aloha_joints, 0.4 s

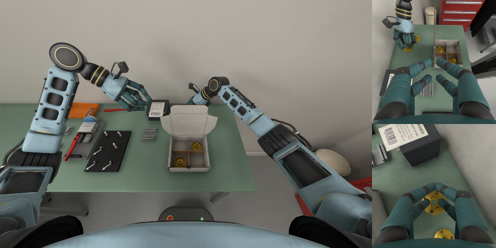R joints 59 15 -51 61 68 -68 55, 633 -22 942, 24 52 -82, 91 -42 0, 0, tips 19 -2 130, 19 7 131, -19 16 130, -19 -15 130. L joints 45 41 -19 103 97 -100 47, 470 154 1120, 0 -70 -71, -100 0 0, 7, tips 19 12 131, 19 -12 131, -19 -12 131, -19 12 131. Torso joints 740. Base. Head 0 52. Camera 130 1 1433, 61 0 -79, 0 -100 0
[0.792, 0.708, -0.325, 1.793, 1.694, -1.753, 0.817, 0.06, 0.019, 0.012, 0.131, 0.019, -0.012, 0.131, -0.019, -0.012, 0.131, -0.019, 0.012, 0.131, 1.022, 0.258, -0.897, 1.071, 1.190, -1.187, 0.965, 0.00, 0.019, -0.002, 0.130, 0.019, 0.007, 0.131, -0.019, 0.016, 0.130, -0.019, -0.015, 0.130, 0.740, 0.000, 0.000, 0.000, 0.001, 0.907]

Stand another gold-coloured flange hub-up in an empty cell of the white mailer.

[0.792, 0.708, -0.325, 1.795, 1.694, -1.753, 0.818, 0.06, 0.019, 0.012, 0.131, 0.019, -0.012, 0.131, -0.019, -0.012, 0.131, -0.019, 0.012, 0.131, 0.978, 0.417, -0.874, 1.288, 1.215, -1.295, 1.007, 0.00, 0.019, 0.019, 0.115, 0.019, -0.026, 0.106, -0.019, -0.018, 0.110, -0.019, 0.019, 0.110, 0.740, 0.000, 0.000, 0.000, -0.001, 0.907]
